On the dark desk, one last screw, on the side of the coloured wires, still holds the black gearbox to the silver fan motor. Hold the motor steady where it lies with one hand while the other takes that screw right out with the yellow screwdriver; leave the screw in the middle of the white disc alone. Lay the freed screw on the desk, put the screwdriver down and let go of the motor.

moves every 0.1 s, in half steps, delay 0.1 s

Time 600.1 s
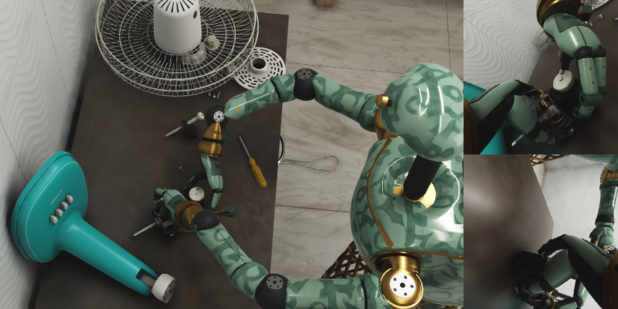C560 R488891446441571462551496414058t513504604i518574606m503575605e550852498 L475890437486598511561518423071t504501603i519416606m504419605e527839371

R526470515e519490525
R529466519e523492527
R533462523
R539456531
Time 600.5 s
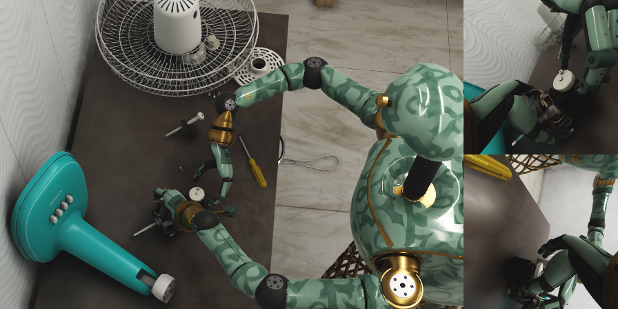C560 R494884450440571462551497414058t513504604i518574606m503575605e555849505 L475890437486598511561518423071t504501603i519416606m504419605e527839371

R541452537
R535460535
R525470525
R514484510
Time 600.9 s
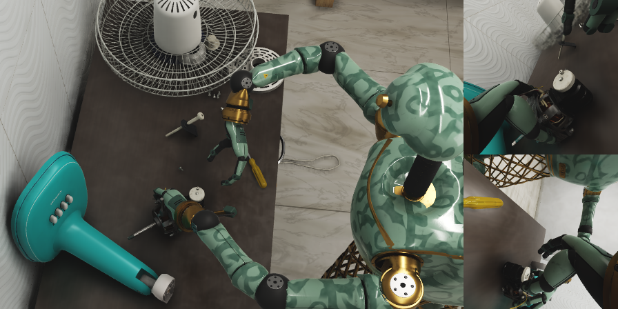C560 R502875458440571462551497414058t513504604i518574606m503575605e563844512 L475890437486598511561518423071t503501603i519416606m504419605e527839371

hold
R500500498
hold
hold
L506510496500500502500t511452491i498531501
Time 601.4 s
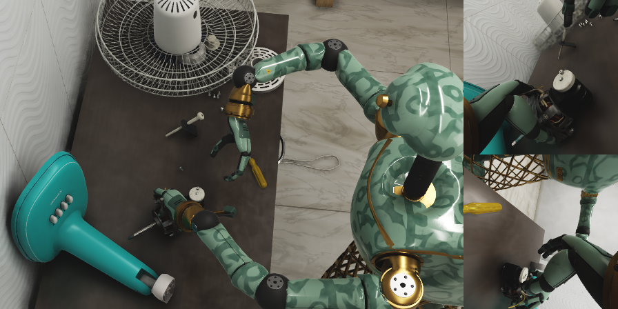C560 R503874459441571462551496414058t513504604i518574606m503575605e565843513 L475890437486598511561518423071t503501603i519416606m504419605e527839371

L506508496498498506500t509465499i498522503m500511500
R502500498 L508506494498498508500t509490503i499506502m500500501
L508504494498498506500t509508500i499496499m499492500
L508504494498498504500t509510499i499498499m499492499
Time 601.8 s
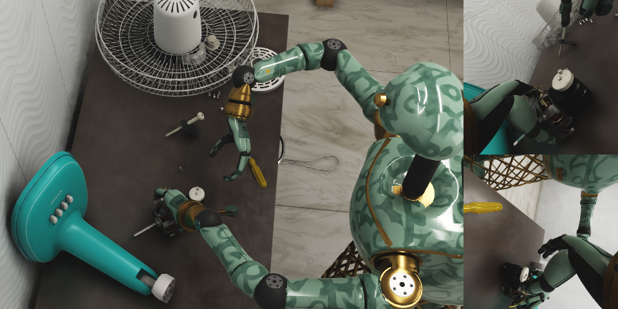C560 R502874459441571462551496414058t513504604i518574606m503575605e565843513 L475890437482598509561518423075t505502604i519412605m504417606e527838370

Lt508510498m499492499
Lt503505499m500497500
Lt500501500
Li500503501m500501500
hold
